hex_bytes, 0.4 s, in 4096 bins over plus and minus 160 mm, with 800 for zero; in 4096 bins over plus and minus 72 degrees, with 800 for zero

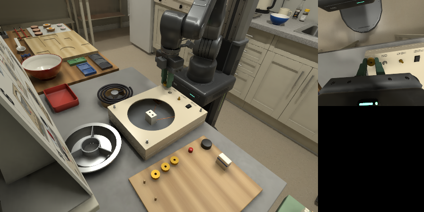R 61 409 628, 0 100 0, 59 0 -81, 22. Base. Camera 1345, 5 65 76, 100 -8 0

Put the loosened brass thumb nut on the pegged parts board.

8008057DF8017FF7F8FFB800800800
